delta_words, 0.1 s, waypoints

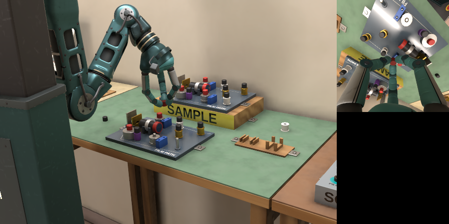R -34 377 1119, 12 99 4, -85 8 52, 11, tips 0 -13 152, 13 7 152, -12 7 152. Base. Camera 480, -2 35 94, 100 6 0

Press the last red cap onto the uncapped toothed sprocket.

R left 7 down 10 near 41 tipnear 1 cw 6 tipleft 2 close 11t500506497i492495496m508495496 B500500500
